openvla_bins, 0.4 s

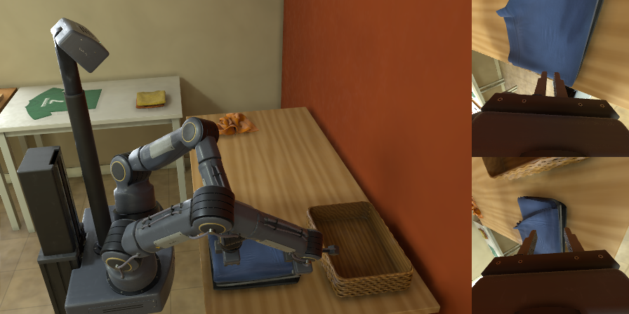R 177 315 1369, -6 39 92, 12 92 -38, 55. L -22 310 1421, -5 48 88, 13 87 -47, 13. Base. Camera 1111, -3 -86 -50

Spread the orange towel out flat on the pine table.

113 112 110 114 130 127 128 139 104 167 100 131 125 31 128 128 128
